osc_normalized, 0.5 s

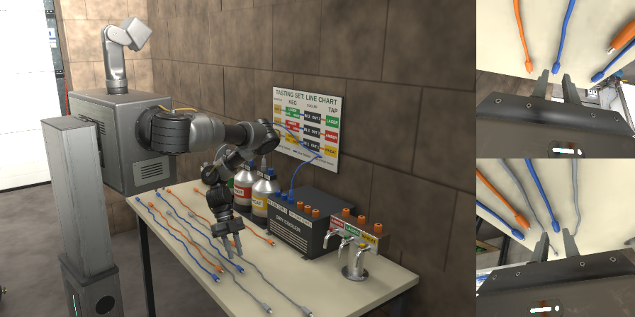R 307 -234 54, -9 -49 -87, 98 -18 0, 27. L 441 496 53, 9 49 -87, -98 18 1, 27. Base. Camera -467 -1131 785, 63 71 -30, 74 -67 -2

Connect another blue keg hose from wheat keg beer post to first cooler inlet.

[-0.021, -0.132, -0.199, 0.000, 0.000, 0.000, 0.50, 0.016, 0.124, -0.207, 0.000, 0.000, 0.000, 0.50, 0.000, 0.000, 0.000]
